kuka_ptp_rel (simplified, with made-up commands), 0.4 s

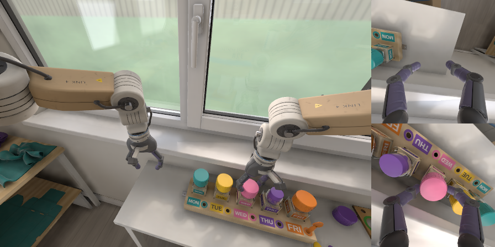R joints 107 21 -123 98 -61 11 57, 404 -213 135, 0 0 -100, -31 95 0, 51, tips 0 -33 146, 0 34 146. L joints 107 12 -114 83 -71 18 72, 436 157 183, 0 0 -100, 0 100 0, 54, tips 0 35 146, 0 -35 147. Torso joints 516. Base. Camera 108 4 639, 79 4 -61, 5 -100 0

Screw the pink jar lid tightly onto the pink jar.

R: PTP_REL {A1 -3.31, A2 1.62, A3 5.31, A4 -0.79, A5 -4.65, A6 -2.51, A7 38.82}
R: GRIP(35.5)
R: SET_thumb({thumb_x 0.0, thumb_y 4.2, thumb_z -0.7})
R: SET_index({index_x 0.0, index_y -5.3, index_z -2.5})
L: PTP_REL {A1 -0.06, A2 -0.05, A3 -0.05, A4 -0.13, A5 0.04, A6 0.01, A7 -0.07}
L: GRIP(53.4)
